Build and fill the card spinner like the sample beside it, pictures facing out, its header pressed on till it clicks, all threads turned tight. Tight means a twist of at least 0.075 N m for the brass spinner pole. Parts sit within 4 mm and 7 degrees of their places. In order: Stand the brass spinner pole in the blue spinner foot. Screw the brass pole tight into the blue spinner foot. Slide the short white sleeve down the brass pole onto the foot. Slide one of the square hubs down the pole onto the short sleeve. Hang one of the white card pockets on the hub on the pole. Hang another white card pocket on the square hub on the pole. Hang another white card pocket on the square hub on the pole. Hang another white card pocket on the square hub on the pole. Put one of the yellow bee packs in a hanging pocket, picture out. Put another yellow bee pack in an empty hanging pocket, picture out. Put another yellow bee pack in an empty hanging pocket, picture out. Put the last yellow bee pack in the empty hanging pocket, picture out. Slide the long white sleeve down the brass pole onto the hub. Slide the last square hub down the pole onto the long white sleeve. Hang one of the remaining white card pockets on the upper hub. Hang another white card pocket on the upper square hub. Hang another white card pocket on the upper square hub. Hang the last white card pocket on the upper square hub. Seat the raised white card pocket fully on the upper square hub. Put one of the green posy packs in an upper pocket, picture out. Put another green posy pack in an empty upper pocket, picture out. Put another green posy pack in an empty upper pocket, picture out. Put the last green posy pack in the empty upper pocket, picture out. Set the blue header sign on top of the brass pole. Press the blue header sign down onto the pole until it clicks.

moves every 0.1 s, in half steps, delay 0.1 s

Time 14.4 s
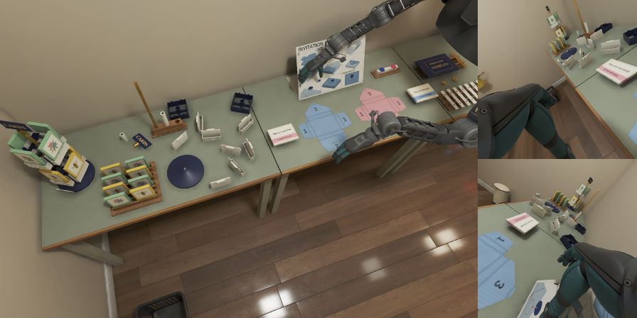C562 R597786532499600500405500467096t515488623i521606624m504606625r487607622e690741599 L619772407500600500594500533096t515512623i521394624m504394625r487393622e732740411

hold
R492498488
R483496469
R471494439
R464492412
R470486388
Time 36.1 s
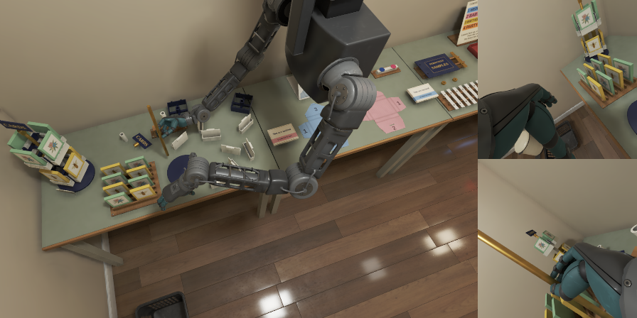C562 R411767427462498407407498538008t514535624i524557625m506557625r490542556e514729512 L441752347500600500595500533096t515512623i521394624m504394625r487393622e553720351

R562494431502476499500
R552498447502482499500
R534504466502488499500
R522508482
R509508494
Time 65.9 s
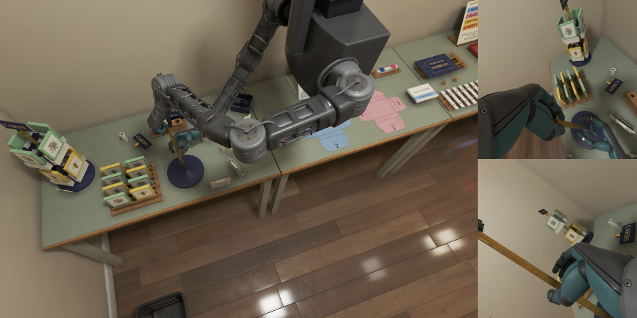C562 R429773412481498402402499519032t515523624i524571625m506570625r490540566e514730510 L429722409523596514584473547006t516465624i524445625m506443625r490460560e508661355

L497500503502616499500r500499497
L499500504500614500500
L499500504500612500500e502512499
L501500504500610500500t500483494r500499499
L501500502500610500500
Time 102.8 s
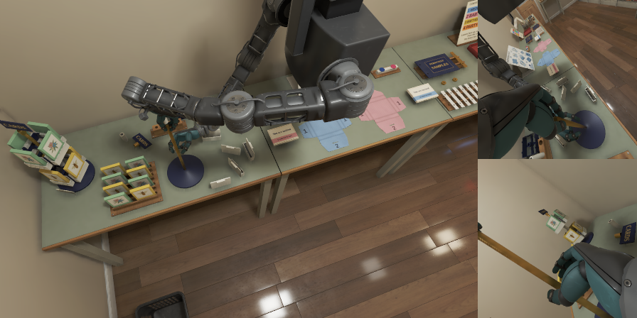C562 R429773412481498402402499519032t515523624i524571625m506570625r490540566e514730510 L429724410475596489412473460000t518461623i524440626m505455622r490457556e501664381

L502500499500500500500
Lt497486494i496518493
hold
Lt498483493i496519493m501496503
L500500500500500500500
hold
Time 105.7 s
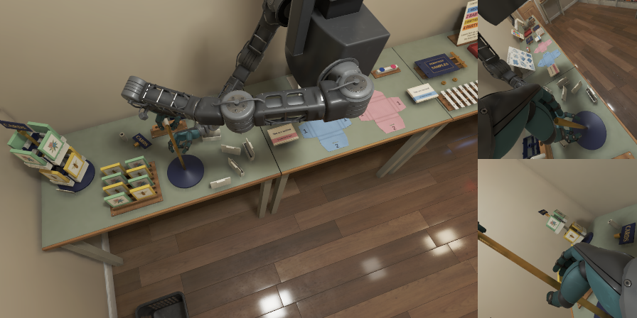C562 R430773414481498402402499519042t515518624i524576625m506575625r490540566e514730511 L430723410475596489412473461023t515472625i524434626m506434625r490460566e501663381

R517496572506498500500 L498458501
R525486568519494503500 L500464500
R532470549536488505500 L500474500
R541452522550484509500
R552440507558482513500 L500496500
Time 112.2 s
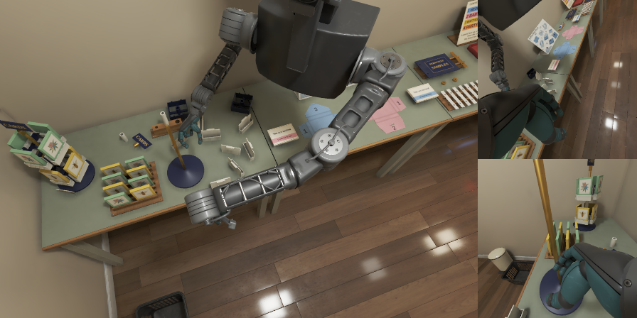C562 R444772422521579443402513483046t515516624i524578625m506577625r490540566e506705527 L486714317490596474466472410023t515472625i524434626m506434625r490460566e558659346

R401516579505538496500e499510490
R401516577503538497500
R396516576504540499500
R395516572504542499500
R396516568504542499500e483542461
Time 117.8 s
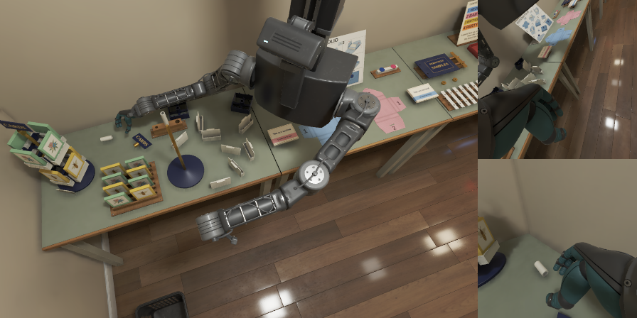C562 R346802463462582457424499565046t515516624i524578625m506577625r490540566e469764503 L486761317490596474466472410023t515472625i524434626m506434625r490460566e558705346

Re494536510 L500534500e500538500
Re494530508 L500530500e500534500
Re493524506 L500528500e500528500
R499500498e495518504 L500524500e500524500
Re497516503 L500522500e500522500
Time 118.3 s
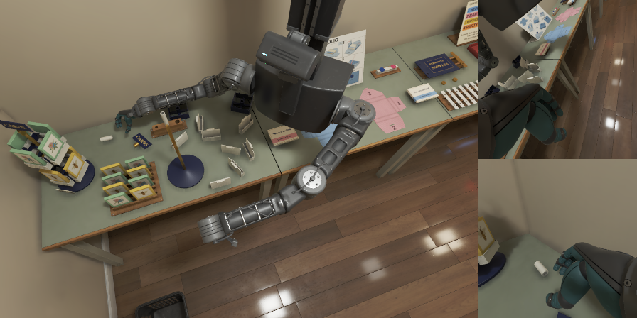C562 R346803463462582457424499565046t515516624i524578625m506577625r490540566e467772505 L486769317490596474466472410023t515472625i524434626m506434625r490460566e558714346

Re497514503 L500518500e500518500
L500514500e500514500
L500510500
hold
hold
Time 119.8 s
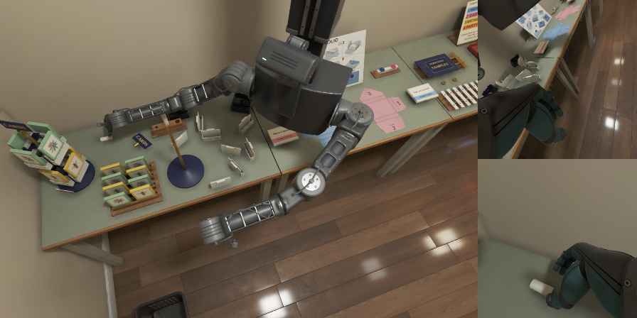C562 R326806461458589484467502595046t515516624i524578625m506577625r490540566e440767483 L486773317490596474466472410023t515472625i524434626m506434625r490460566e558718346

R489524499503514503500
R496516499502506501500
R498508499
hold
hold
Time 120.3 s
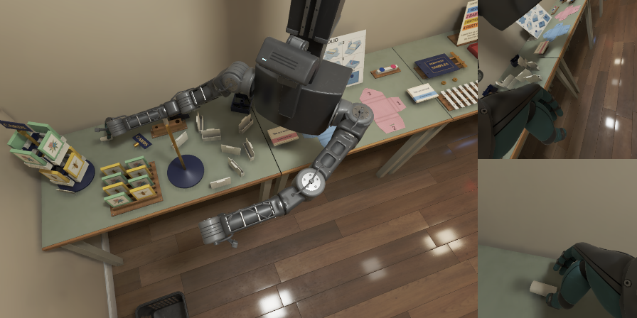C562 R324810461454588490477499597046t515516624i524578625m506577625r490540566e437766476 L486773317490596474466472410023t515472625i524434626m506434625r490460566e558719346

hold
R499514498500498500500
R499530498500496500500
R493544496500496500500
R486544495
R484534496
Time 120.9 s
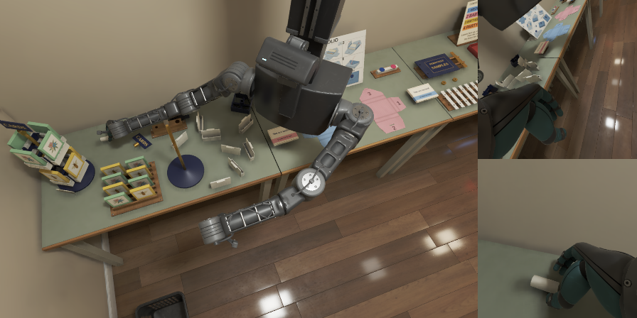C562 R323817461454588489475499597046t515516624i524578625m506577625r490540566e437766475 L486773317490596474466472410023t515472625i524434626m506434625r490460566e558719346

R489522497500498500500
R494512500
hold
Rm500502501
hold
Rt500505500i500495500m500497501
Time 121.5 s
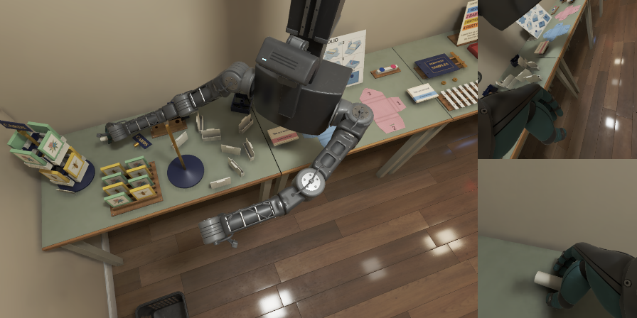C562 R321820460454588489474498597045t515516624i524578625m506576624r490540566e436765471 L486773317490596474466472410023t515472625i524434626m506434625r490460566e558719346

hold
Ri500495500m500497501
Rt500504500i500496500m500496500
Ri500496500
Rt500503500i500496500m500496500
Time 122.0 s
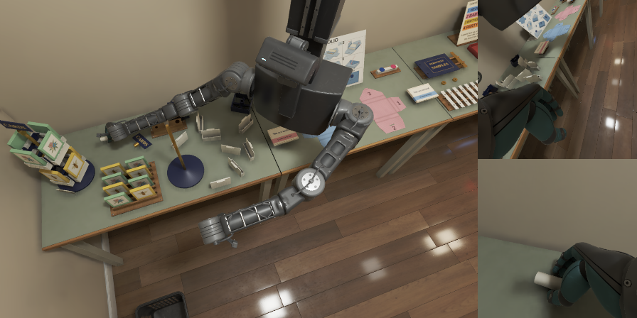C562 R321820460454588489474498597035t515522624i524571625m507573625r490540566e435765471 L486773317490596474466472410023t515472625i524434626m506434625r490460566e558719346

Rt500503500i500496500m500496500
Rt500503500i500496500
Rt500503500i500496500m499496500
Rt500503500i500496500m499501500
Rt500504500i500496500
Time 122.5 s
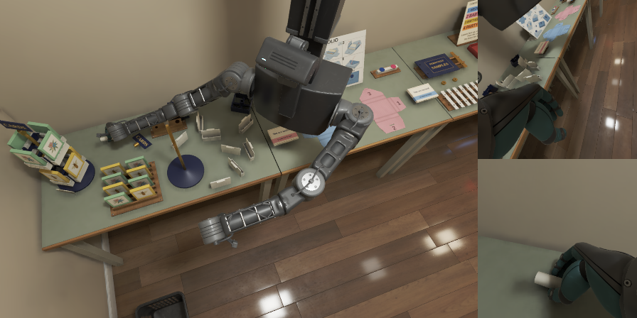C562 R321820460454588489474498597025t515526624i524564625m507569625r490540566e435765471 L486773317490596474466472410023t515472625i524434626m506434625r490460566e558719346

Ri500495500m500502501
Rt500501500i500499500m500500501
Rt500506499i499497499m500497500r500500499
Rt501511497i498495498m500495499r500500497
Rt501513496i499494497m500494498
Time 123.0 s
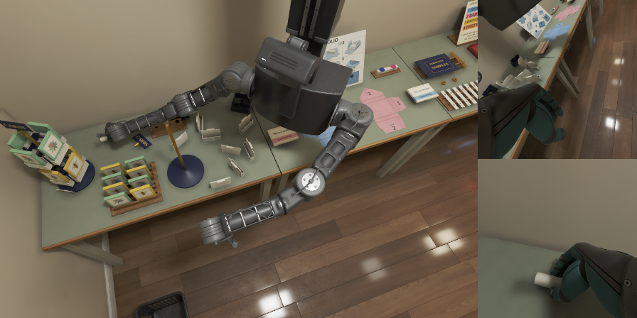C562 R321820460454588489474498597022t515529624i524563626m507569625r490540565e435765471 L486773317490596474466472410023t515472625i524434626m506434625r490460566e558719346

Rt501513496i499491497m499494498r500500497
Rt501511497i499490497m499497500r500500497
Ri498489497
Rt502511497m500498500r500500497
hold
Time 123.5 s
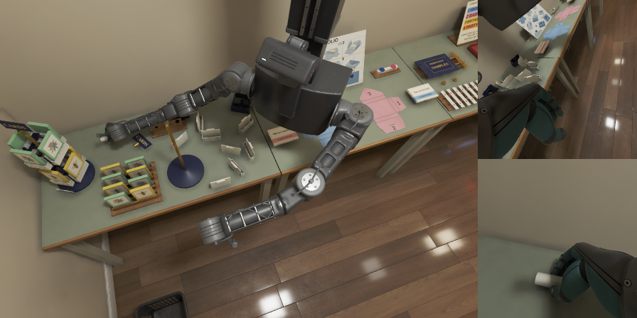C562 R321820460454588489474498597018t514531624i524563625m506565624r490540560e436765471 L486773317490596474466472410023t515472625i524434626m506434625r490460566e558719346

Rr500501497
hold
hold
Rr500501498
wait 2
R502496499
R502490499
R502486499t503509498i499491498m500499500r500501500
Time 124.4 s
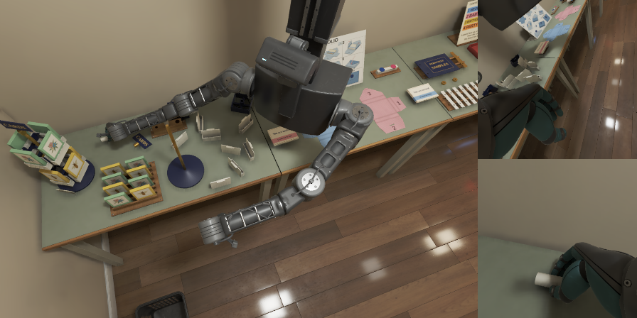C562 R321820460455588489474499597018t514531624i524563625m506566624r490542556e436765471 L486773317490596474466472410023t515472625i524434626m506434625r490460566e558719346

R500486500t503507498i499492498m500500501
hold
hold
Rm500499499
Rt502505499i498494498
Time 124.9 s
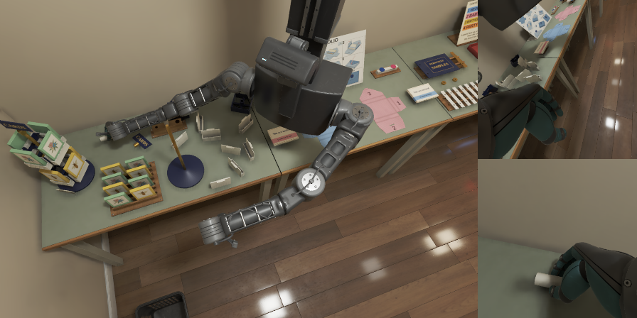C562 R321818460455588489474499597019t515530624i524562626m506566625r490543556e436765472 L486773317490596474466472410023t515472625i524434626m506434625r490460566e558719346

Rt502508498i498493498m500499499
R500494500 L500496500
R500488500t502507499e498486501 L500488500e500488500
R498478501t502508499i499492498m500499500e498474501 L500480500e500476500
R498470501t502509498m500498500e498464499 L498472501e500468500
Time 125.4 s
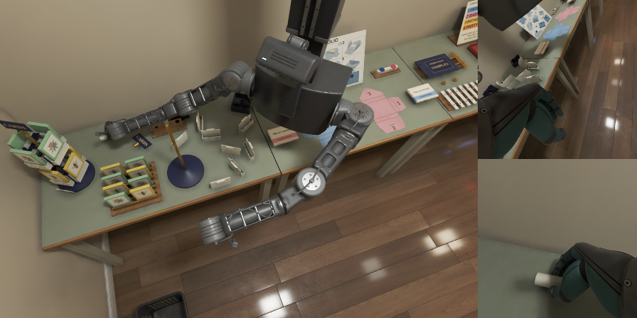C562 R321816460455588489474499597019t515530624i523562626m506565624r490543556e436764472 L486771317490596474466472410023t515472625i524434626m506434625r490460566e558718346

R500464500e499462498 L500464500e500464500
R502456499t503510497i499491497e500456500 L500454500e500456500
R502448499e501454502 L500448500e500450500
R500442500e499452502 L500442500e500448500
R500444500e499452502 L500444500e500448500
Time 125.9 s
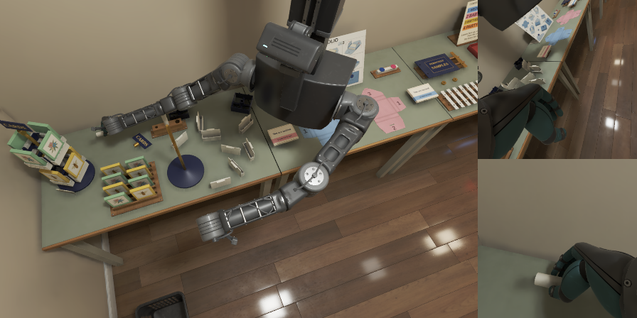C562 R321805460454588489474499597018t515530624i524562626m506565625r490543556e436754472 L486760317490596474466472410023t515472625i524434626m506434625r490460566e558708346

R500448500e498452501 L500448500e500450500
R500454500e499452498 L500454500e500452500
R500454500e499452498 L500454500e500454500
R500452500e498452501 L499452498e500452500
R500454500e498452501 L500454500e500454500
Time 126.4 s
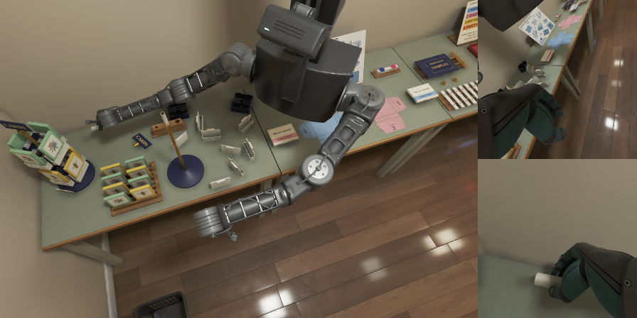C562 R321792460455588489474499597018t515530624i524562626m506565624r490543556e436742472 L486747317490596474466472410023t515472625i524434626m506434625r490460566e558695346

R500454500e498452499 L500454500e500454500
R500452500e499452498 L500454500e500452500
R500450500e500452500 L500450500e500450500
R500452500e500452500 L498450501e500452500
R500452500e498452501 L500450500e500452500
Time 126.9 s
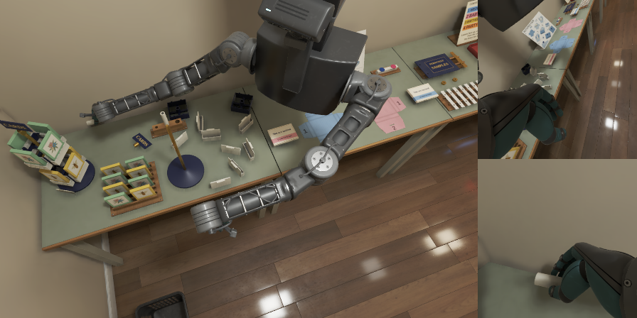C562 R321780460455588489474499597018t515530624i524562626m506565624r490543556e436729472 L486735317490596474466472410023t515472625i524434626m506434625r490460566e558683346

R500454500e499454498 L500456500e500454500
R500454500e499454498 L500456500e500454500
R500454500e499452498 L500456500e500454500
R500450500e498452501 L500450500e500450500
R500452500e498452501 L500452500e500452500
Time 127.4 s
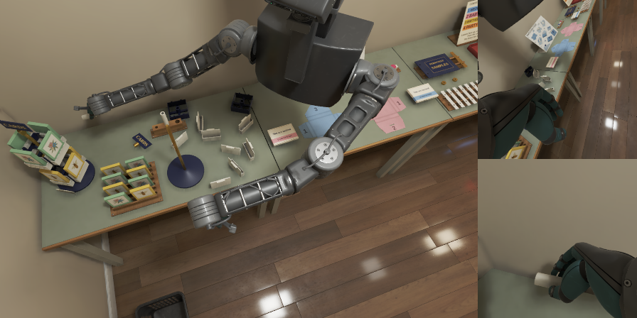C562 R321768460455588489474499597018t515530624i524562626m506565624r490543556e436717472 L486723317490596474466472410023t515472625i524434626m506434625r490460566e558671346

R500452500e498452501 L500450500e500452500
R500456500e499452498 L500456500e500454500
R500452500e499452498 L500454500e500452500
R500452500e500452500 L500452500e500452500
R500452500e498452501 L500450500e500452500
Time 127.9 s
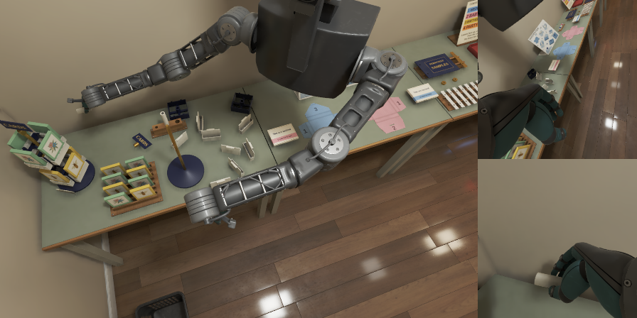C562 R321755460455588489474499597018t515530624i524562626m506565624r490543556e436705472 L486711317490596474466472410023t515472625i524434626m506434625r490460566e558658346

R500454500e498454501 L500452500e500454500
R500456500e499456498 L500456500e500456500
R500462500e499456498 L500464500e500458500
R500472500e499458496 L500472500e500464500
R500482500e499472496 L500482500e500476500
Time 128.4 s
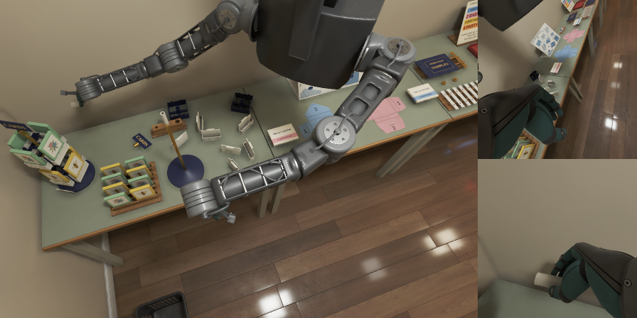C562 R321745460455588489474499597018t515530624i524562626m506565624r490543556e436693472 L486700317490596474466472410023t515472625i524434626m506434625r490460566e558647346

R500490500e499488498 L500490500
hold
hold
R501496498500502500500
R503492481499506498500
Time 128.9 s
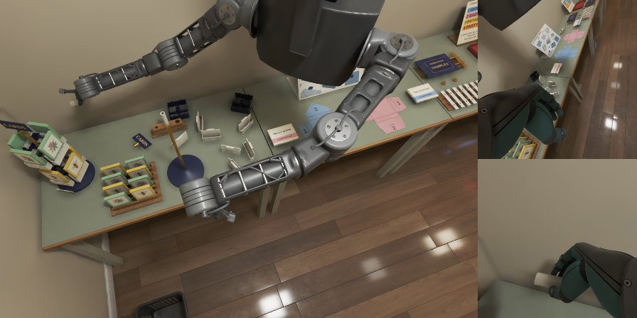C562 R321743460455588489474499597018t515530624i524562626m506565624r490543556e436690472 L486698317490596474466472410023t515472625i524434626m506434625r490460566e558644346

R506486455500506494500
R514474424505496482500
R524464404511484470500
R532458398514470459500
R540458402517458454500
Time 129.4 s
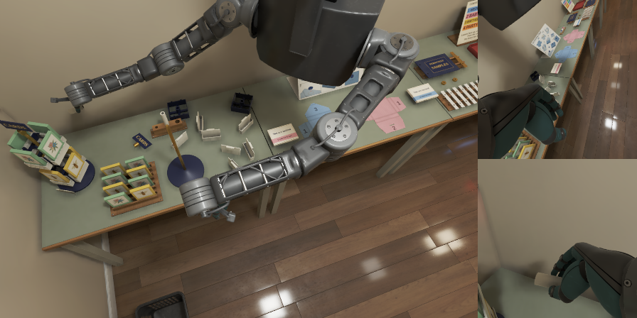C562 R326737444468595492469498595018t515530624i524562626m506565624r490543556e433687463 L486698317490596474466472410023t515472625i524434626m506434625r490460566e558644346

R550456408521450455500
R560454409524448458500m500498499
R572450412529448461500t503509498
R581448418530448465500t503511497i498491497
R591446423531446469500t503513497i498490497m500497499
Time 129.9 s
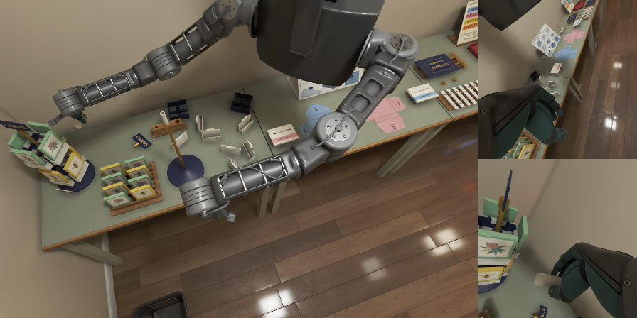C562 R342725422505600508431498573018t516530624i524562626m506564624r490543556e432684454 L486698317490596474466472410023t515472625i524434626m506434625r490460566e558644346

R594450433532446473500t503514496
R580460451526456481500i498489497e503506510
R561472471519470487500
R547478483514476492500
R544480480512476492500t502511497i499490496m499498499e510514499
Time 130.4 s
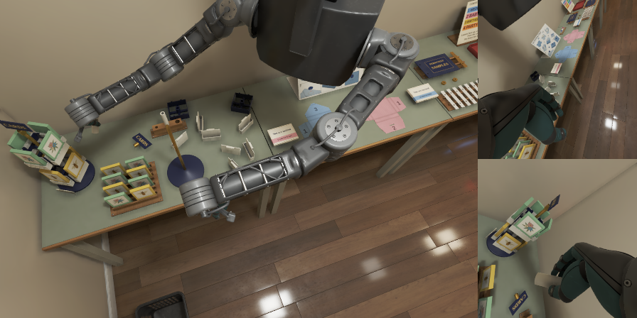C562 R362715410514593534409498542018t516530624i524562626m507564624r490543556e433686454 L486698317490596474466472410023t515472625i524434626m506434625r490460566e558643346

R549474476515474494500t502509498i499491497m500499500e548550462
R578466473523462494500e592584434
R609462473531450492500t502510497e612590439
R623456481536444494500t502512497i498491497m500498499e605574467
R623456487537440498500t502514497i498490497m499497499e596562495
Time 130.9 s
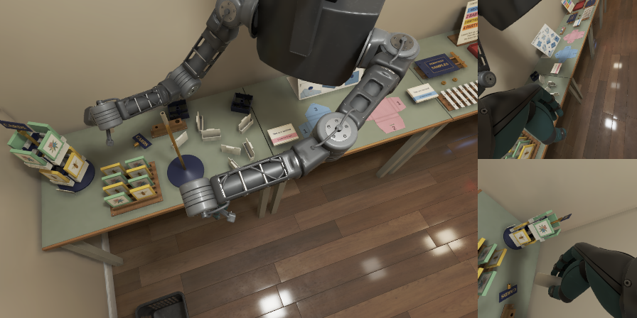C562 R381706404504584554400499508018t516530624i524562626m507564624r490543556e448700446 L486698317490596474466472410023t515472625i524434626m506434625r490460566e558643346

R624464491536438503500t502514496e595558514
R624470498535438507500e591552531
R619478505534440510500i498489496e590546550
R613486511532440512500e578536574
R608500516529440515500e559526604
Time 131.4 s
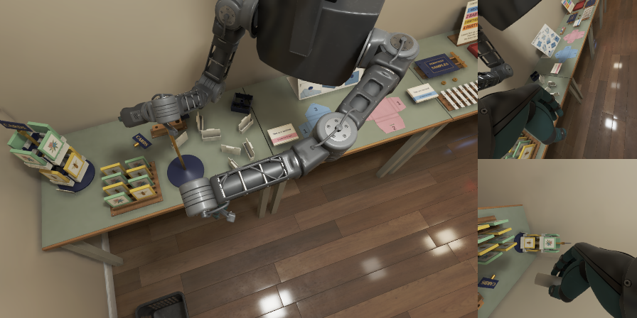C562 R411697404465564569410499455018t515530624i524562626m506564624r490543556e472714451 L486698317490596474466472410023t515472625i524434626m506434625r490460566e558643346

R601516520525444516500e555514620
R580534520518458514500e559506610
R556546514511472509500e553498587
R527542507505486505500t503512497i498490497e529496554
R509530504t503509497i499491497m500499499e512496528
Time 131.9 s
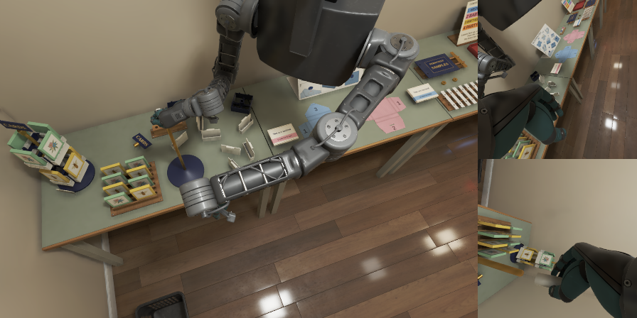C562 R430703408433546558434499425018t515530624i524562626m506564624r490543556e487718478 L486698317490596474466472410023t515472625i524434626m506434625r490460566e558644346

R500516500e505496509
R500508500t502509498
hold
hold
hold
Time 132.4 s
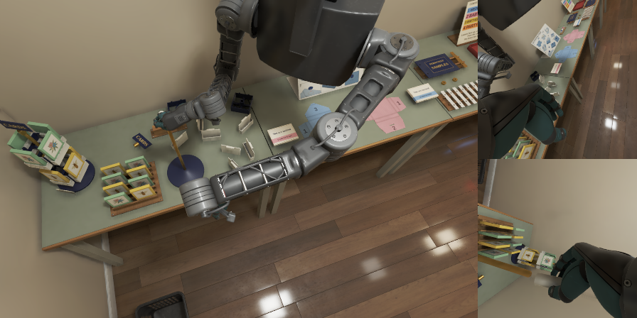C562 R430706408433546558435499424018t516529625i524561625m506564624r490543556e488717482 L486698317490596474466472410023t515472625i524434626m506434625r490460566e558643346

hold
R500502500498500499500
R502502499495500495500
R502504499495500495500
R502504499495500495500
R502504499495500495500
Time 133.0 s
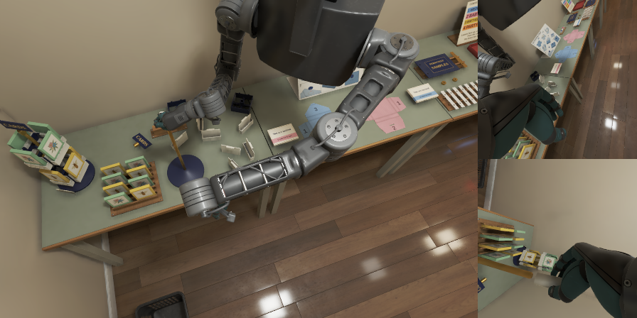C562 R430707408434550556435499424018t516529625i524561625m506564624r490543556e489717482 L486698317490596474466472410023t515472625i524434626m506434625r490460566e558643346

R502504499495500495500
R502504499493500496500
R502504499493500496500
R502508499
R500510500
